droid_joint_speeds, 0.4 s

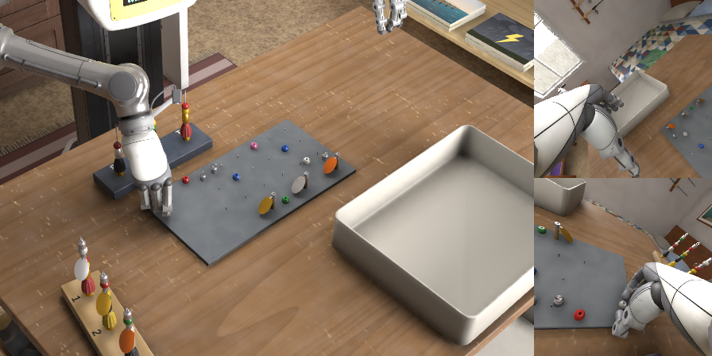R joints 91 73 -91 106 -117 61 -99, 646 -274 12, 4 6 -100, 96 -29 2, 12, tips 16 30 122, 18 71 124, 7 47 80, -10 43 71. L joints 99 54 -56 100 77 -98 65, 678 135 323, 0 0 -100, -100 0 0, 104, tips 9 10 133, 25 -112 135, 6 -113 135, -11 -113 131. Torso joints 570. Camera 1686 -809 1203, -58 43 -69, 56 83 5

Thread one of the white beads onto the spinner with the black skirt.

[-0.01, -0.01, 0.00, -0.01, 0.00, -0.01, 0.00, 0.92, 0.001, 0.008, 0.000, 0.002, -0.010, 0.000, 0.000, 0.000, 0.000, 0.000, 0.000, 0.000, 0.00, 0.00, 0.00, -0.01, 0.00, 0.00, 0.00, 0.00, 0.000, 0.000, 0.000, 0.000, 0.000, 0.000, 0.000, 0.000, 0.000, 0.000, 0.000, 0.000, 0.000]
